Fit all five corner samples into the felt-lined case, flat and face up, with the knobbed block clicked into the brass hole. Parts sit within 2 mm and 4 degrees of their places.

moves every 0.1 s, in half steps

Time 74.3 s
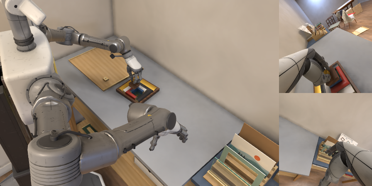C544 R527704399500600500591500541103t509490633i525612635m506613635r489613631e458619323 L495766555502600498427503569011t516465634i525438635m506436635r489454560e393715591

L524530480t501485495
L507526493500498498500t500485495
L500518500t500485495i499506498
Lt500486495
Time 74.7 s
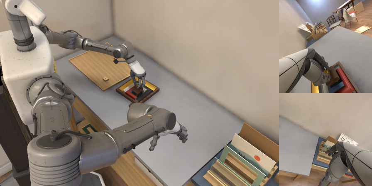C544 R527704399500600500591500541103t509490633i525612635m506613635r489613631e458619323 L500772551502600498427503568011t516465634i525438635m506436635r489454560e397718588

L496502500t500486495m500508496
Lt500486495
L498500500t500486496
Lt500486496
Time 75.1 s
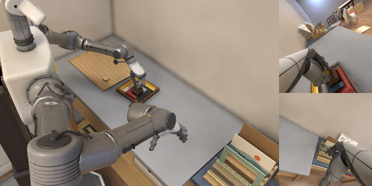C544 R527704399500600500591500541103t509490633i525612635m506613635r489613631e458619323 L500773551502600498427503568011t516465634i526438635m507436635r489454560e397719588

Lt500486496
Lt500485496
Lt500485496
L496498502t500485496
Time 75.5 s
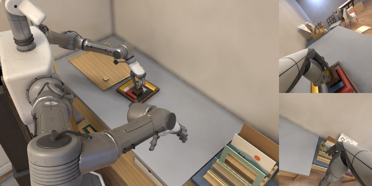C544 R527704399500600500591500541103t509490633i525612635m506613635r489613631e458619323 L500773551502600498427503568011t516465634i526438635m507436635r489454560e397719588

L496498504t500485496
Lt500485495
Lt500485495
Lt500485495
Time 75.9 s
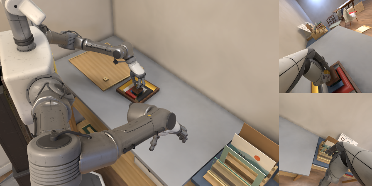C544 R527704399500600500591500541103t509490633i525612635m506613635r489613631e458619323 L500773552502600498427503568011t516465634i526438635m507436635r489454560e396719588

Lt500486495
L496500500t500486495
L494504495502502498500t500486496
L494508495504504498500t500486496
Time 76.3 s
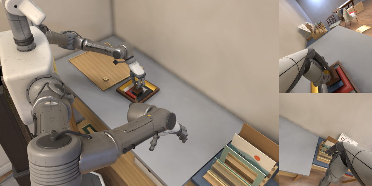C544 R527704399500600500591500541103t509490633i525612635m506613635r489613631e458619323 L500773551503600499427503568011t516465634i526438635m507436635r489454560e396719588

L496512498t500486496
L498512502t500485496
L498510504t500485496
L497508506t500485496
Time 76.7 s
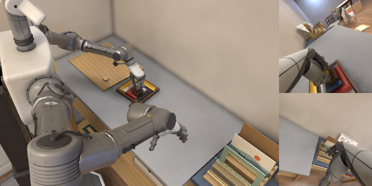C544 R527704399500600500591500541103t509490633i525612635m506613635r489613631e458619323 L500776551503600500428502569011t516465634i526438635m507436635r489454560e396720587

L496512504t500486495
L496516502t500486495
L498516500t500486495
L498514500t500486496
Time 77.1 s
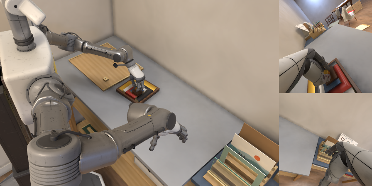C544 R527704399500600500591500541103t509490633i525612635m506613635r489613631e458619323 L500779552503600500428502569011t516465634i526438635m507436635r489454560e396721586

L498510500t500486496
L498506500t499486496
L498506500t500485496
Lt499485496
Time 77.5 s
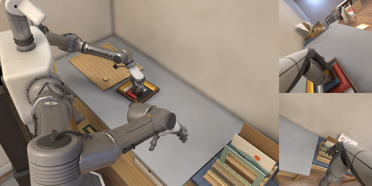C544 R527704399500600500591500541103t509490633i525612635m506613635r489613631e458619323 L500782552503600500428502569011t516465634i526438635m507436635r489454560e396722586

Lt499485495
Lt499486495
Lt499486495
Lt499486496
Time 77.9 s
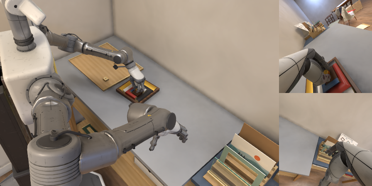C544 R527704399500600500591500541103t509490633i525612635m506613635r489613631e458619323 L500782552503600500428502569011t516465634i526438635m507436635r489454560e396722585

L496502502t500478492i498510496m499512494r500500501
L496508502t501471489i497513495m499515493
L498514500t501471488
L498518502t501471488i497514495m499516493r500500499
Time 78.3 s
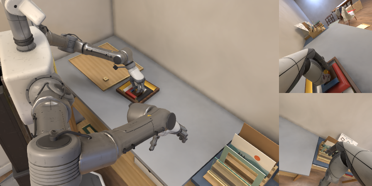C544 R527704399500600500591500541103t509490633i525612635m506613635r489613631e458619323 L500783552503600500428503569010t516464634i525439635m507437635r489454561e396722585

L496522502t501471488
L496526502t501471488
Lt503470487i498514494m499514493
L498524504t503470487
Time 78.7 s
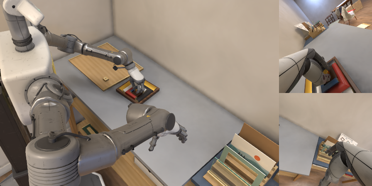C544 R526704398500600500591500541103t509490633i525612635m506613635r489613631e458619323 L500783551504600500428503569010t516464634i526440635m506437634r489454560e396722585

Lt503470488
Lt503470488i496512495
Lt503470488
L498516502t503473489i497511495m501512495
L498508504t503475491i497511496
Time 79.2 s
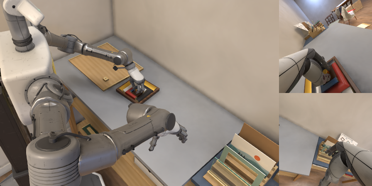C544 R526704399500600500591500541103t509490633i525612635m506613635r489613631e459619323 L500784552503600500428503569009t516464633i526440635m506437634r489454560e397723585

L498502502t502476491i497510496m500511496
L498498502t502477492
L498494502t502478492i498510496
L498494502t502478492m500511495
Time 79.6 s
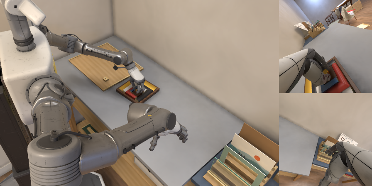C544 R527704399500600500591500541103t509490633i525612635m506613635r489613631e458619323 L500783552503600500428502569010t516464634i526439635m505437635r489454560e396722585

L498494502t502479492
Lt502479493
Lt502480493
Lt502480493
Lt502480493i497509496
Lt501490497i499505498m500506498
Lt500501500i500501500m500501500
Li501500500m500499500
